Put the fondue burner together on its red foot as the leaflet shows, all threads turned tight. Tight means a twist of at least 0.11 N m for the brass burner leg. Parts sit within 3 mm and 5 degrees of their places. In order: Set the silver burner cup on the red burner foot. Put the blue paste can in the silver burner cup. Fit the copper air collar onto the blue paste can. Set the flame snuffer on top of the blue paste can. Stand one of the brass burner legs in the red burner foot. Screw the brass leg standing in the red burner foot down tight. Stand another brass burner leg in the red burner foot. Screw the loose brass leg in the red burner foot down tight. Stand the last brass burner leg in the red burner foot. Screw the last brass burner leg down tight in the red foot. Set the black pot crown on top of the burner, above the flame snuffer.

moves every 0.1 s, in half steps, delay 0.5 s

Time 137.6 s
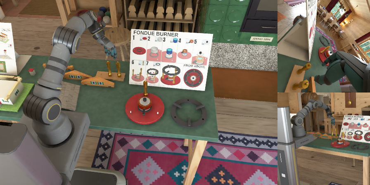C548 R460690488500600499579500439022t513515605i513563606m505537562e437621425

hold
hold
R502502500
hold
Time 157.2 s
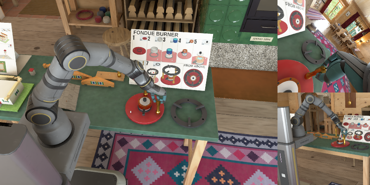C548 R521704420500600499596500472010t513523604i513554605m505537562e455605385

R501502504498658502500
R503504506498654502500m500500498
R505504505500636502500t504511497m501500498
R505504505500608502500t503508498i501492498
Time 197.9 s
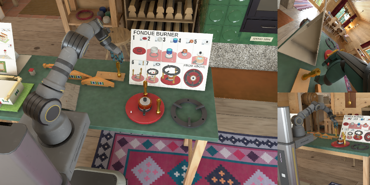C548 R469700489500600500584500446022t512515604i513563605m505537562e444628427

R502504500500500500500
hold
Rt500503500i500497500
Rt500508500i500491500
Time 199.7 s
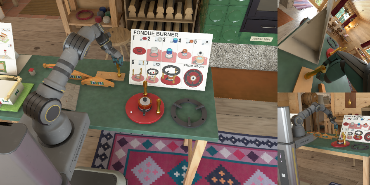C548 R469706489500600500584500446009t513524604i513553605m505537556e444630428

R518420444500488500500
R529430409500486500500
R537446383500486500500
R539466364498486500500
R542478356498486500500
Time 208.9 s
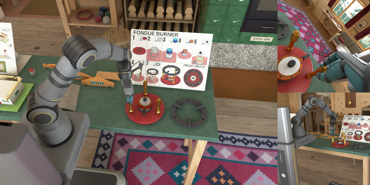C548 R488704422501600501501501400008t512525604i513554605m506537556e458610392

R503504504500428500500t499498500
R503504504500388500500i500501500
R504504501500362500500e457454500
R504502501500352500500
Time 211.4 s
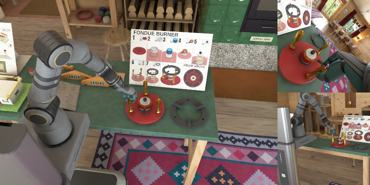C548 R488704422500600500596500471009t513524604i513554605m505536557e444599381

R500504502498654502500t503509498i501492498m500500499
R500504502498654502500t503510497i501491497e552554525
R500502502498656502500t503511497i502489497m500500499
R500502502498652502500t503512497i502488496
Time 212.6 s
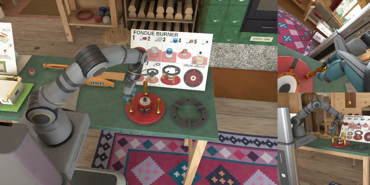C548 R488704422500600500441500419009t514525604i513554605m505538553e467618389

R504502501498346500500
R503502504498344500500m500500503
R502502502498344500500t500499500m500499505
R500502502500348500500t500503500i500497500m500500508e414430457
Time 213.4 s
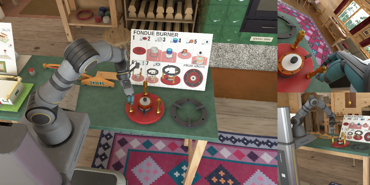C548 R488704422500600501535500406012t513522604i513557606m505537555e459610387

R502504502502574500500i501490497m500500497
R504502501502616500500m500500497e556542536
R502502500500640500500
R500504500498650502500m500500497
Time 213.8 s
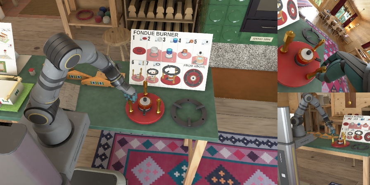C548 R488704422500600500589500455010t514523604i513554605m505537562e449601381

R500504500498654502500
R500504502498654502500
R500504502498654502500m500500498
R500504502498650502500
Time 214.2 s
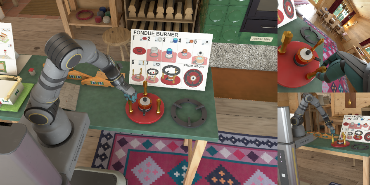C548 R488704422500600501578500438008t513524604i513553604m505537558e452603383

R501502504498634502500e527528491
R501502504498606502500t500508498i501492498m500501499e521520480
R501502504498548502500t500503499i500497499m500501500
R503504504500488500500t500499500i500501500m500500501
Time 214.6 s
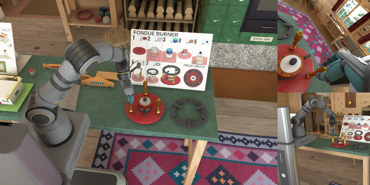C548 R489704422500600501510501401008t513524604i513554605m505537555e462612388

R503504504500428500500t500499500
R503504504502386500500t499499500i500501500
R505502503500362500500e462452501
R504502501500352500500
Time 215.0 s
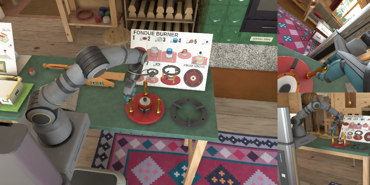C548 R488704422500600500441500419008t513525604i513554605m505537553e467619388

R504502501500348500500
R502502502500348500500
R500502502500346498500
R500502502498350498500e418432457
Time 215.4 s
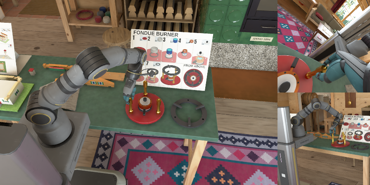C548 R488704422500600500457500410011t513523604i513556605m505537554e467618388

R500502502498368498500i500499500
R500502500498392500500m500500508
R500502500498424500500i500497501
R500504500500454502500
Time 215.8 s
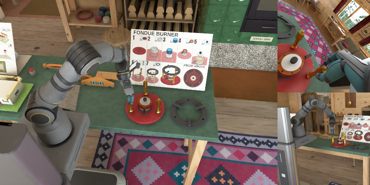C548 R488704422500600501533501406012t513523604i513556605m505537554e461610386

R502504502500476500500i500498500
Rt500505499i501496498
Rt501510498i502492497m500500497
Rt501513497i502489497
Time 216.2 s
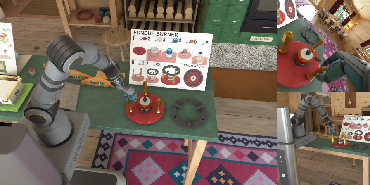C548 R488704422500600500588500452012t513522604i513556605m505536556e451602380

hold
Rt500507498i500493498m500500497
R502502502500506500500t500504499i500496499
R502502502500526500500m500500497
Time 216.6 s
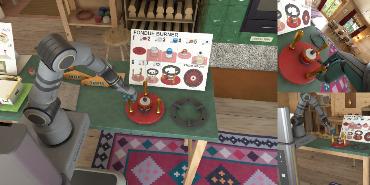C548 R488704422500600500596500471011t513523604i513555605m505537562e447600378

R502502502500554502500
R505504503500590502500
R504504501500620502500e561544541
R502504502500640500500t502506499i501495499m500500499
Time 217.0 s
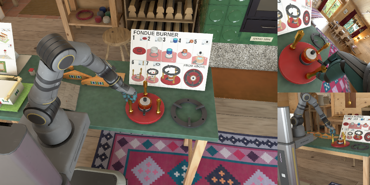C548 R488704422500600500596500471009t513524604i513554605m506537558e446600378

R500504502498650500500t503508498i501494498
R500504502498654500500t503509498i501493498m500501498
R500504502498654502500t503510497i501492497e548554527
R500502502498654502500t503511497i501490497
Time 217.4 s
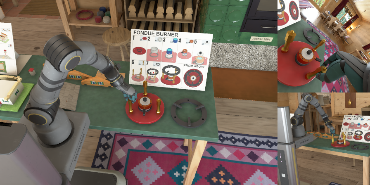C548 R488704422500600501583500445010t512523604i513554605m506537556e450602380

R502502502498652502500t503511497i501489497m500500499
R503502504498634502500
R503502504498606502500t502508498i501492498
R503502504498548500500t500503499i500497499
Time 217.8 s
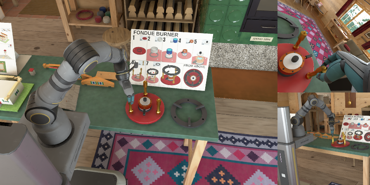C548 R488704422500600501521501402009t512524604i513554605m506538554e460611386

R503502504500488500500t499499500i500501500m500500501
R503502504500428500500t499499500i500501500
R503502504500386500500t499499500
R502502502500360500500e460454502
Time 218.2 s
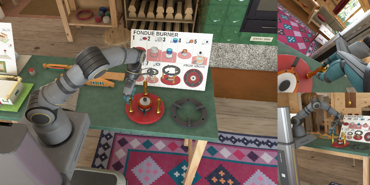C548 R488704422500600500447500415009t513525604i513554605m506538553e467618388

R504502501500350500500
R504502501500346500500
R504502501498346500500
R502502502498346500500
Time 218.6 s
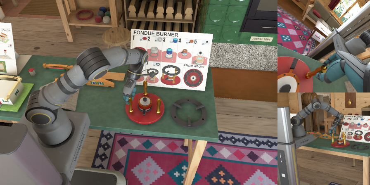C548 R488704422500600500450500413011t513523604i512556605m506538554e468619388

R500502502498348500500t500502500i500497500m500499508e418430457
R500502500498366500500i501498500
R498504500498394500500t501507499i501494499m500500505
R500504500500452500500t501511497i502490497m500500498
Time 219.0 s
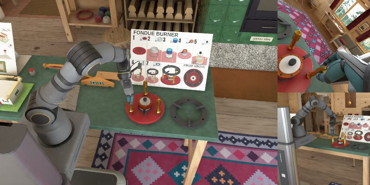C548 R488704422500600501526501403012t512523604i513556605m506538554e462613387

R500504500500512500500t500512497i501490497
R504504501502574500500t499512497i501488497
R504504501500616500500m500500497e554542539
R502504502500640500500
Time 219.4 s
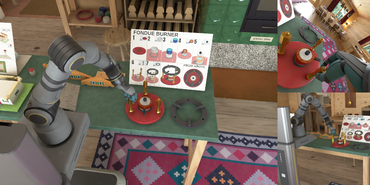C548 R488704422500600500586500449010t513523604i513555605m506536561e452603381

R500504500498650502500i502490496m500500497
R498504500498652502500
R498504500498654502500e548552527
R498504502498654502500t502512497m500501498
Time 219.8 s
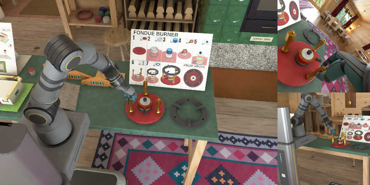C548 R488704422500600500583500445008t513524604i513553605m506536558e451602380

R500504502498650502500
R501504504498634502500
R501502504498606500500t501509498i501492498
R501502504500548500500t500503499i500497499
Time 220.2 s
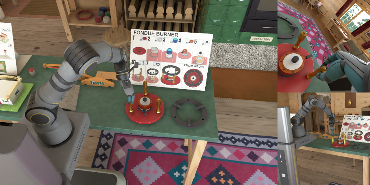C548 R489704422500600501520501402008t512525604i514553605m506537555e461611386

R501502504500488500500t500499500i500501500m500500501
R503504504500428500500t499498500i500501500
R503504504500386500500t499498500i500501500
R505504503500362500500i500501500e460454502
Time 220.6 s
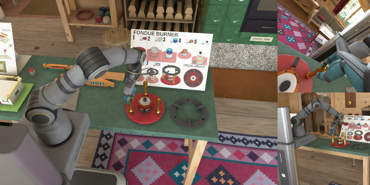C548 R488704422500600500446500416008t513525604i514554605m506538553e467618388

R504502501500350500500
R504502501500348500500
R502500502498346500500
R502502502498348500500t500499500m500499502e428432463
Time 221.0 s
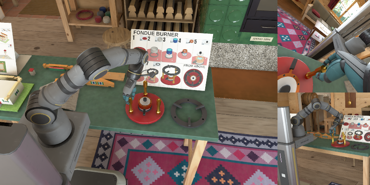C548 R488704422500600500449500414011t513523605i514556605m506538554e468619388

R502502502498350500500m500499505
R500502502500368500500i499500500
R498504500500390500500t500503500i499499500m499500506
R498504500500424500500t500505500i499496500
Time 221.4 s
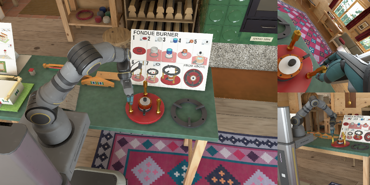C548 R488704422500600501524501403012t513522605i514557605m506538554e462613387

R500504500498454500500t500505500
Rt499501500
R504502501500490500500t499505499i501496499
R502504502t500510497i502492497m500500498e488492500
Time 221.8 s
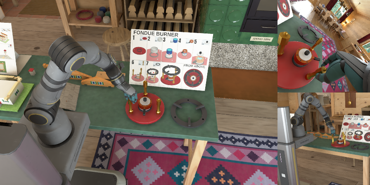C548 R489704422500600500584500446013t513521605i513557605m506536559e453604381

Rt500513496i502489497m500500497
hold
Rt499512496i501489497m500500497
R504502501500504500500
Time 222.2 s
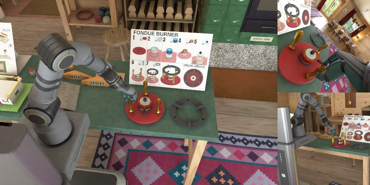C548 R488704422500600499596500470010t514523605i512555606m505536562e446600378

R504502501500526500500m500500497
R504502501500554500500
R504502501500592500500
R502502502500622500500t501513497m500500498e559544542
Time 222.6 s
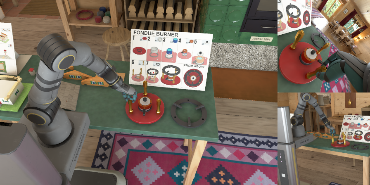C548 R488704422500600500596500471008t514525604i513554605m505537559e447600378

R502502500500642502500
R500504500498652502500
R500504500498656502500t503513496m500501498
R500504502498656502500
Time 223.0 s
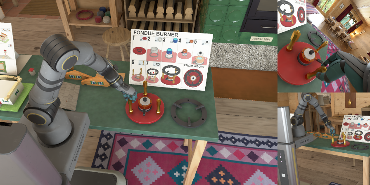C548 R488704422500600500590500457008t512524604i513554605m505537556e449601379

R500502502498656502500e539546513
R500502502498652502500
R500502502498634502500
R501502504498606502500t501509498i501492498
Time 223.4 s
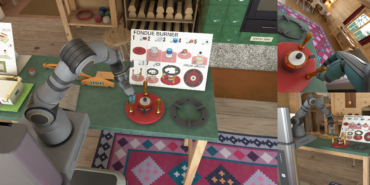C548 R489704422500600501539501408008t512524605i513553605m505537554e459608385

R503502504498548500500t500503499i500497499
R503502504500488500500t499500500i500501500
R502504502500426500500t499499500i500501500
R502504502500384500500t499498500i500502500
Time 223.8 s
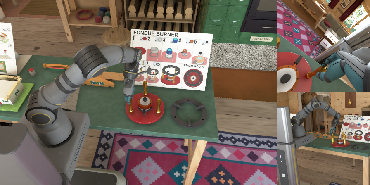C548 R488704422500600501459501409008t513525604i513554605m505538553e466617388

R502502502500358500500e460452504
R502502502500346500500t500499500
R505502503500342500500
R505502503500342500500t500499500m500499502
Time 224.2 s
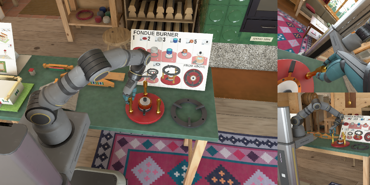C548 R488704422500600500437500422011t513524605i513556605m505538553e469620387

R503502504498344500500m500499505e425430461
R500502502498348500500t500504500i500497500m500499509
R500502500498364500500t500506500i500495500
R498502500498392500500t500505500
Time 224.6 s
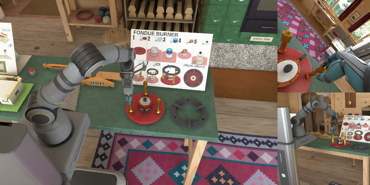C548 R488704422500600501504501400013t513522605i513557605m505538553e464615388

R500504498500450500500t499503499i500498499
R500504500500512500500t499508497i501494498m500500499
R504504501502574500500t499512496i502489496m500500497e535524526
R504502501500618500500t499510497i501491497
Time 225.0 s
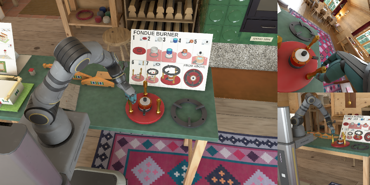C548 R489704422500600500576500435011t513523605i513556605m505536559e456606383

R502502502500642500500t500506499i501495499m500500497
R500502500498652502500i500497499m500500497
R500502500498656502500t502508498i500495499e554556539
R500502500498658502500t503509497i501494498m500500497
